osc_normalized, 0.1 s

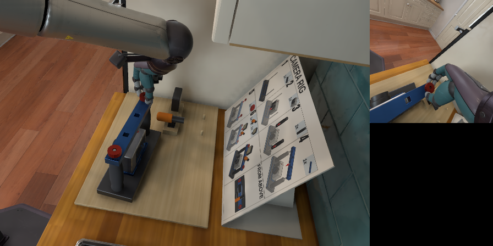R 500 292 166, 1 0 -100, -69 72 -1, 21, tips 14 28 124, 24 63 125, 6 64 125, -10 42 57, -22 42 51. Camera 753 -267 643, -18 72 -68, 94 33 10

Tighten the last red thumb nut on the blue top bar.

[0.000, 0.000, 0.000, -0.001, -0.003, -0.288, 0.87, 0.000, 0.000, 0.000, 0.000, 0.000, 0.000, 0.000, 0.000, 0.000, 0.000, 0.000, 0.000, 0.000, 0.000, 0.000]
